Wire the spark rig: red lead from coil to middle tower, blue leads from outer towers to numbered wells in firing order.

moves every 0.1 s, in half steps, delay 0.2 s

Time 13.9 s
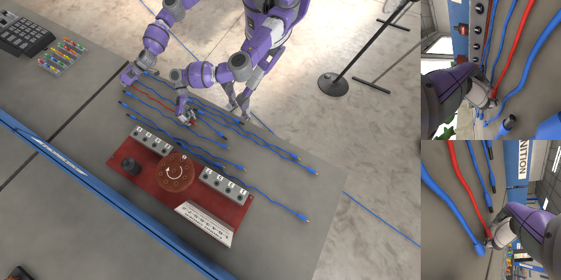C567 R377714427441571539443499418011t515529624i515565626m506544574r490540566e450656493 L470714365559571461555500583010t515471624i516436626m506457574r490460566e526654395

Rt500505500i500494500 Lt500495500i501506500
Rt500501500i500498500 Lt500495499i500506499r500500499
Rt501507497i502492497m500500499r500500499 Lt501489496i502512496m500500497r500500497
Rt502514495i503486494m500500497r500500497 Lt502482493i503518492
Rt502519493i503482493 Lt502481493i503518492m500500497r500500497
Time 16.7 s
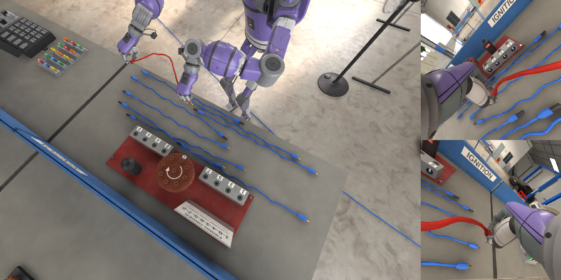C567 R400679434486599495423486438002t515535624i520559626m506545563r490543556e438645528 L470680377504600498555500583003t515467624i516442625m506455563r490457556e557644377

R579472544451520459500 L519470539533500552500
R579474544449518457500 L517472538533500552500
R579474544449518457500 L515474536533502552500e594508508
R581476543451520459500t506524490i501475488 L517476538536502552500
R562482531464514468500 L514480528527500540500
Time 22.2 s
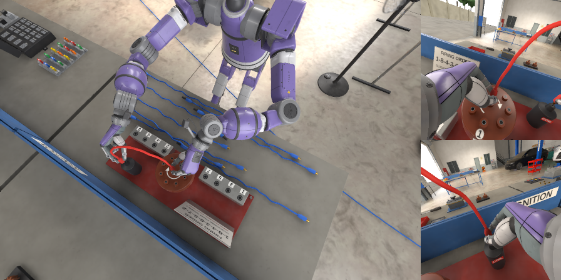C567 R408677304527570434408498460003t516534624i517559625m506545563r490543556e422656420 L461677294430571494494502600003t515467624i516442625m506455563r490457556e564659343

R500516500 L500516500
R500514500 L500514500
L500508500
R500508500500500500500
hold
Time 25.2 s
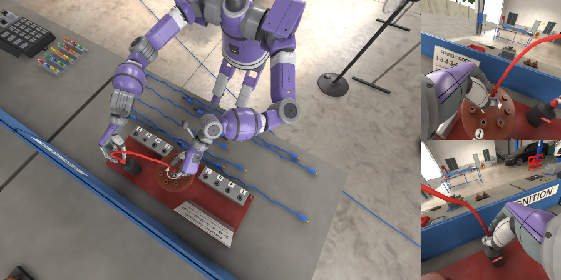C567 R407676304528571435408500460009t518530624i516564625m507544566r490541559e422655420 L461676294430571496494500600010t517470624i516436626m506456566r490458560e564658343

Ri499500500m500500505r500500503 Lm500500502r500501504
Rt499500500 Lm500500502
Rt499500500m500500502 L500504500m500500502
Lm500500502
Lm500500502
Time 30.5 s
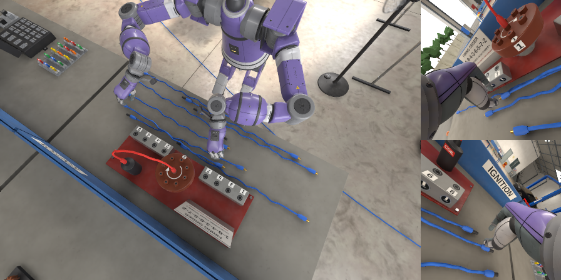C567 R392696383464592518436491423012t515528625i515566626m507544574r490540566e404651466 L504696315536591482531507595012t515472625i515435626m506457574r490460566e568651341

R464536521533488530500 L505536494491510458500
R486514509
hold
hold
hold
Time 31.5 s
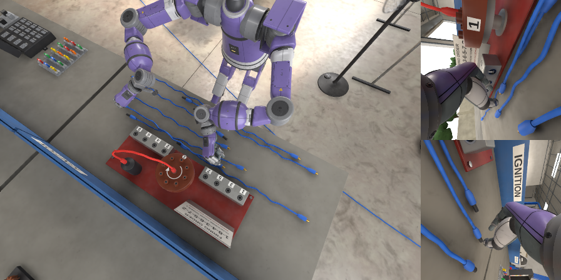C567 R381708389440571538447500416012t515528625i515566626m507544574r490540566e405655462 L505707310561569461546510588012t515473625i515435626m506457574r490460566e559655342

R502526501 L496526495
R500518500498500499500 L500522500
R500508500 L500512500
hold
hold
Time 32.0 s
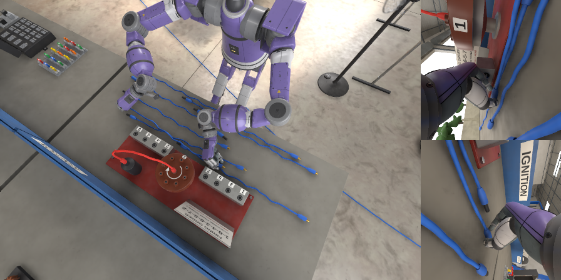C567 R381714389441571538446500416012t515528625i515566626m507544574r490540566e406657462 L504713308558568455549516586012t515473625i515435626m506457574r490460566e559658343

hold
L502500504502498501500
L502500507502494501500
L504500508502492501500
L503500510500490500500
L504500508500490500500
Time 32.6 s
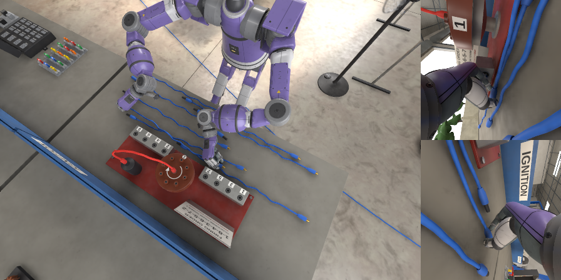C567 R381714389441571538446500416012t515528625i515566626m507544574r490540566e406657462 L504713309558569457546516587012t515472625i515435626m506457574r490460566e559659343

L503500510502490501500
L502500507504492501500
L502502507510492497500i500500499
L500502503519492494500e488490499
L498502499526492492500
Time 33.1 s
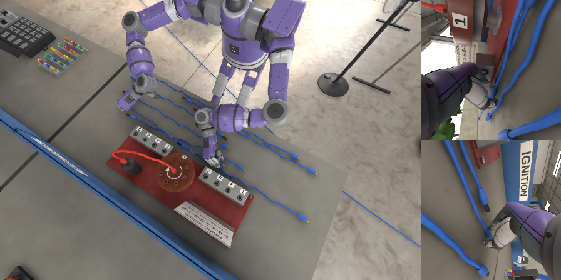C567 R381714389441571538446500416012t515528625i515566626m507544574r490540566e406657462 L505713312562570464539513591012t515472625i515434626m506457574r490460566e557660344

L498500496519494494500
hold
hold
R500500500
hold
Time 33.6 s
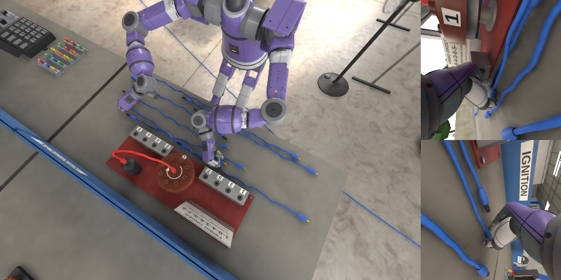C567 R381714389441571538446500416012t515528625i515566626m507544574r490540566e406656462 L505714312566571475535500594012t514472625i515435625m506457574r490460566e555658343

hold
hold
L501500498
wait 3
Rt500506500i500493500 Lt500494500i500503501
hold
Ri501493500 Lt500494499i500504500
Rt500503500i501493500 Lt501494500i501507500
Rt500507498i501492497m500500499 Lt501497500
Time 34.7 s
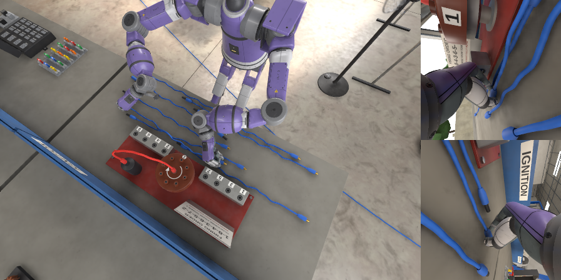C567 R381714389441571538446500416005t515532625i515561626m507544574r490540566e406656462 L505714312566571475535500594006t515468625i515437626m506457574r490460566e555658343

Rt501514495i502486494m500500497r500500497 Lt501494498i501507498r500500499
Rt502520493i503481492 Lt501486495i502513495m500500497r500500497
Ri503482493m500500497r500500497 Lt502480492i503518492
Rm500500497r500500497 Lt502481493m500500497r500500497
Ri503482493m500500497 Lt502481493i503519493m500500497r500500497
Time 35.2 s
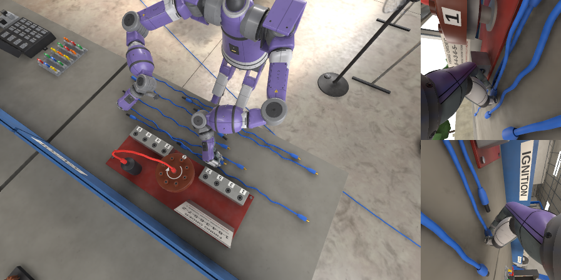C567 R381714389441571538446500416003t515533624i516559625m507544572r490540563e406656462 L505714312566571475535500594003t515466624i516440626m506456573r490460564e555658343

Rm500500497r500500497 Lm500500497
Lm500500497r500500497
Rm500500497r500501497
Lm500500497r500499497
hold
Rm500500497r500501498
Lm500500497r500499498
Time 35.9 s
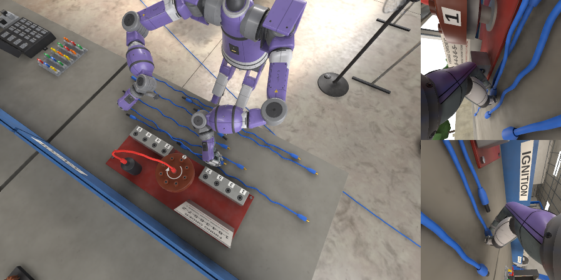C567 R381714389441571538446500416003t515533624i516559625m507544566r490541558e406656462 L505714312566571475535500594002t515465624i515440626m507456566r490459558e555658343

R503482500497500498500t503524491i504477490m500501498r500501499 L499482502500500503500t503476491i505524490
R506448499492502491500t503525490i504476489m500501499r500501499 L496450505503500510500t503475490i505525489m500499498
R507420498488504486500i504475489 L494422505505500516500m500499499r500499499
R508412496486504485500t504524490 L494412505507498520500
R512418494486504482500 L494416505508498523500e526462489
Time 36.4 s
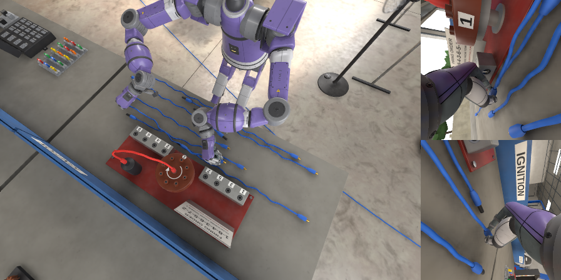C567 R382705389445576535445499417002t513535624i520559626m507545563r490543556e405653464 L505705312561575477535500593003t515465624i515440626m507455563r490458556e558655342

R519422492483504480500 L492422507508498526500e527464490
R530430487479504474500 L491432508509498532500e532474494
R543438479472506467500 L490438513512496541500e541484498
R553450472467508460500t506524490 L490450513514496548500e550492503
R562458467463510455500 L489458514517496555500e560500507
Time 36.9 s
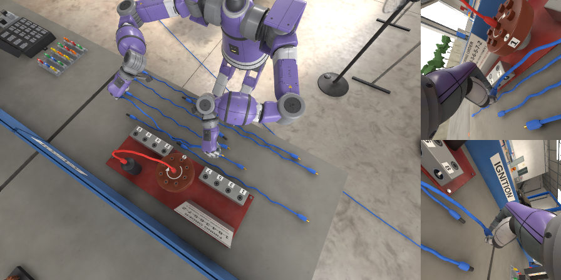C567 R389687385463590522441496419003t514535624i517559626m507545563r490543555e403646468 L502687315540591484533502594003t515465624i515440625m507455563r490457556e566647340

R568464466460508453500 L488466516519496559500e564506511
R572466467457510451500e500494517 L488466519519496562500
R572466467457510451500 L490466517518496563500
R572466464457510451500 L490466517518496563500
R572470464459508452500 L490472517519496562500
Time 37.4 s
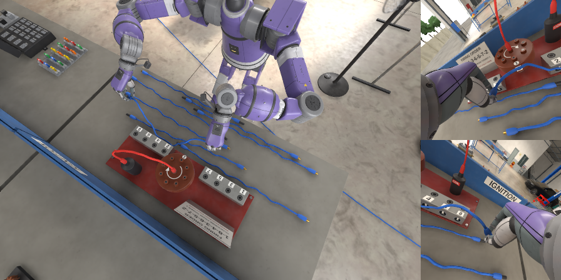C567 R408677375503599489433494426003t516535624i516560626m507545563r490543555e403644471 L497677320490599500529503596003t515465624i515440626m507455563r490457556e583648343

R574472465459508452500 L488472516519496562500
R572472467459510452500 L488472516519496562500
R572474467459510452500 L487474518517496560500
R559480471465506459500 L491480516516496549500
R529490484e502506501 L494490508508498526500
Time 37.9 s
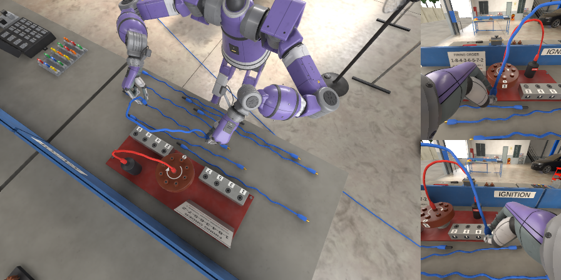C567 R428669364540579453425498434003t518535624i516560626m507545563r490543555e404649474 L492669325440579515525501597003t515465624i515440625m507455563r490457556e600652351

R506496495495502494500
Rt501523491i504474488
R499502502 L500500500
hold
hold
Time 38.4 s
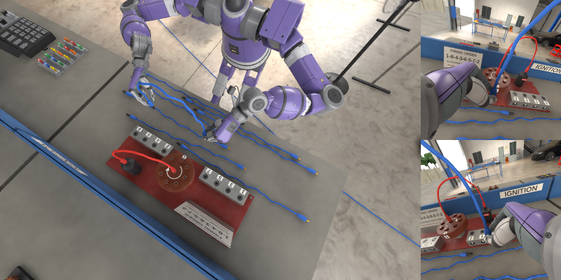C567 R432667362546571446424500435003t518535624i517560626m507545563r490543555e404650474 L491667326432571517524500597003t515465624i515440625m507455563r490457556e602653353

hold
hold
hold
R476534512499512504500 L506508492498500499500
R450568523497524510500 L510516483497498498500
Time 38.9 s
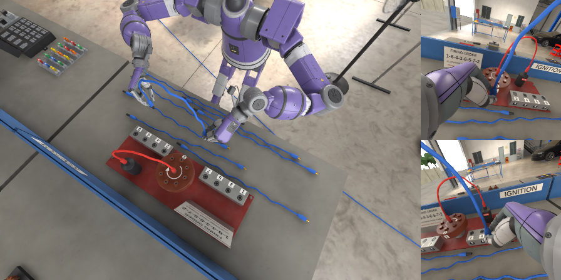C567 R432667362546571446424500435003t517535624i517559626m507545563r490543555e404650474 L491667326432571517524500597003t515465624i515440625m507455563r490457556e602653353

R441582526497530510500 L508522473497498498500e504496501
R448566516497526510500 L499518464497498498500
R458550499498520506500 L483512445497498498500
R466532482498514506500 L467510430497498498500
R473518470499510504500 L454508421495498496500
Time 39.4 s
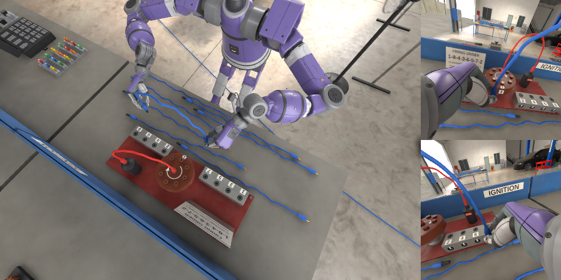C567 R419684366528572437412493452003t517535624i517559626m507545563r490543555e407654481 L491671318433573514522502597003t515465624i515440625m507455563r490457556e601654352

R478510466500508503500 L447508413495496496500
R480506463499506502500 L444506411495496496500
R483506462499504502500e502512464 L445506414e419500475
R491506458499504502500 L442504424496498499500e421494479
R500504453 L439504437496498499500
